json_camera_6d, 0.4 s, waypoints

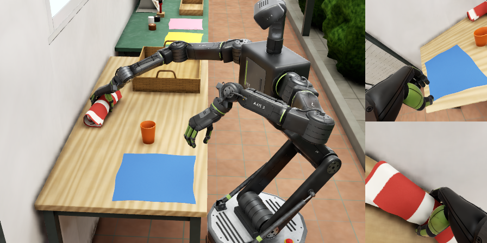R -392 -67 2139, -12 84 53, -97 -21 12, 67, tips 15 5 124, 21 86 125, 4 87 125, -12 91 122, -27 91 109. L 59 68 1566, -1 86 52, 99 -7 14, 30, tips 15 -25 124, 21 -70 126, 4 -70 125, -12 -70 122, -28 -72 109. Base. Camera 1061, 1 -86 -51
{"right": {"position": [-0.392, -0.067, 2.139], "rotation": [-0.212, 0.501, -0.839, -0.970, -0.210, 0.120], "gripper": 0.067, "thumb": [0.015, 0.005, 0.124], "index": [0.021, 0.086, 0.125], "middle": [0.004, 0.087, 0.125], "ring": [-0.012, 0.091, 0.122], "little": [-0.027, 0.091, 0.109]}, "left": {"position": [0.059, 0.068, 1.566], "rotation": [-0.154, -0.514, 0.844, 0.988, -0.068, 0.139], "gripper": 0.030, "thumb": [0.015, -0.025, 0.124], "index": [0.021, -0.070, 0.126], "middle": [0.004, -0.070, 0.125], "ring": [-0.012, -0.070, 0.122], "little": [-0.028, -0.072, 0.109]}, "base": [0.000, 0.000, 0.000]}

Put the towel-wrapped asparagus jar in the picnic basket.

{"right": {"position": [-0.392, -0.067, 2.139], "rotation": [-0.214, 0.500, -0.839, -0.970, -0.211, 0.121], "gripper": 0.050, "thumb": [0.015, 0.006, 0.124], "index": [0.021, 0.080, 0.125], "middle": [0.004, 0.079, 0.125], "ring": [-0.012, 0.084, 0.122], "little": [-0.027, 0.091, 0.109]}, "left": {"position": [0.059, 0.068, 1.566], "rotation": [-0.154, -0.514, 0.844, 0.988, -0.068, 0.138], "gripper": 0.030, "thumb": [0.015, -0.024, 0.124], "index": [0.021, -0.070, 0.125], "middle": [0.004, -0.070, 0.125], "ring": [-0.013, -0.069, 0.122], "little": [-0.028, -0.071, 0.109]}, "base": [0.000, 0.000, 0.000]}
